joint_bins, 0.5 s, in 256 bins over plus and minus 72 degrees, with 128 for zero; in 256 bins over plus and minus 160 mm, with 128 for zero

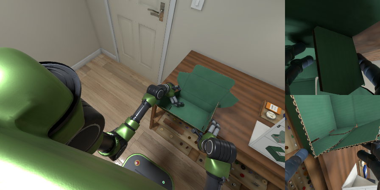R joints -17 -18 138 1 -101 25, 453 -139 887, 84 0 -55, 54 -18 82, 85, tips 0 -51 146, 12 53 147, -12 49 147. L joints -4 0 103 22 -41 -149, 600 61 832, 33 -68 -65, 94 32 14, 71, tips 0 43 146, 12 -51 146, -12 -39 146. Torso joints 558. Base. Head 33 57. Camera 88 37 1550, 46 29 -84, 54 -84 0

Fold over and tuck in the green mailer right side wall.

122 133 122 123 129 127 137 128 137 128 128 122 128 128 122 128 128 128 128 128 128 128 114 128 128 128 128 128 128 128 128 128 128 128 128 128 128 128
